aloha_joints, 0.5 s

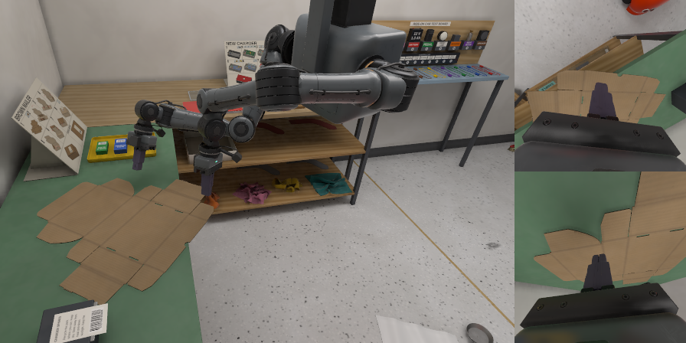R joints 30 -12 44 86 -42 -95 -32, 596 -328 924, 37 25 -90, -57 82 -1, 0. L joints 98 -6 -116 88 -73 -2 127, 461 -27 963, 20 15 -97, 80 54 25, 0. Torso joints 486. Base. Camera 818 765 1632, -47 -68 -56, -84 54 5
[1.710, -0.098, -2.025, 1.532, -1.276, -0.032, 2.222, 0.00, 0.527, -0.202, 0.760, 1.502, -0.730, -1.652, -0.551, 0.00, 0.486, 0.000, 0.000, 0.000]

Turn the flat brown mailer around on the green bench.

[1.710, -0.098, -2.025, 1.531, -1.276, -0.033, 2.222, 0.00, 0.527, -0.202, 0.760, 1.502, -0.729, -1.651, -0.551, 0.05, 0.486, 0.012, 0.051, -0.206]
